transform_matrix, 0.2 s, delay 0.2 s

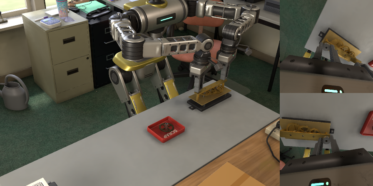R 421 -81 877, 0 0 -100, 31 -95 0, 25. L 420 87 878, 0 0 -100, 34 -94 0, 23. Base. Camera 1232 -1039 1634, -66 52 -54, 62 79 0
right matrix: 0.951 0.309 -0.002 0.421 0.309 -0.951 -0.003 -0.081 -0.003 0.003 -1.000 0.877; gripper: 0.025
left matrix: 0.940 0.340 0.005 0.420 0.340 -0.940 -0.002 0.087 0.004 0.004 -1.000 0.878; gripper: 0.023
base: 0.000 0.000 0.000

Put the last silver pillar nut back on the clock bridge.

right matrix: 0.997 -0.076 0.003 0.422 -0.076 -0.997 -0.001 -0.081 0.003 0.001 -1.000 0.871; gripper: 0.000
left matrix: 0.999 -0.042 0.004 0.421 -0.042 -0.999 -0.003 0.088 0.004 0.002 -1.000 0.873; gripper: 0.000
